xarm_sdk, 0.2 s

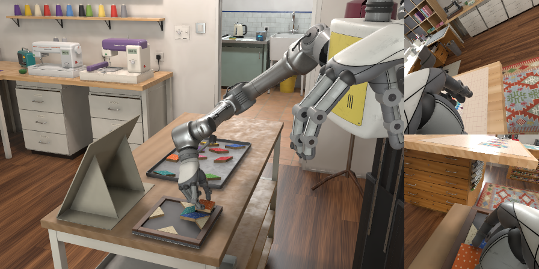R 487 -70 43, -41 22 -88, 49 87 0, 26, tips 15 21 122, 17 78 124, 7 48 70, -11 45 62. L 404 541 481, 0 0 -100, -100 0 0, 104, tips 9 10 133, 25 -112 135, 7 -113 135, -11 -113 131. Base. Camera 645 952 651, -13 -93 -35, -99 14 0
right.set_servo_cartesian([486.5, -69.5, 43.3, -179.7, -28.0, 150.9])
right.set_gripper_position(213)
right.move_thumb(14.8, 20.9, 121.9)
right.move_index(17.1, 78.0, 123.6)
right.move_middle(7.0, 48.1, 69.9)
right.move_ring(-10.6, 45.4, 61.7)
left.set_servo_cartesian([404.4, 541.2, 481.2, 179.9, -0.1, -90.0])
left.set_gripper_position(850)
left.move_thumb(8.8, 9.9, 133.1)
left.move_index(24.9, -112.5, 134.8)
left.move_middle(6.5, -112.6, 135.3)
left.move_ring(-11.4, -113.2, 131.3)
base.move(0.0, 0.0, 0.0)

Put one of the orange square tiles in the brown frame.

right.set_servo_cartesian([484.5, -69.2, 39.6, -180.3, -29.0, 149.6])
right.set_gripper_position(85)
right.move_thumb(14.9, 26.1, 121.0)
right.move_index(17.9, 72.7, 122.1)
right.move_middle(7.0, 47.6, 70.3)
right.move_ring(-10.6, 45.4, 61.6)
left.set_servo_cartesian([404.4, 541.3, 481.1, 179.9, 0.0, -90.0])
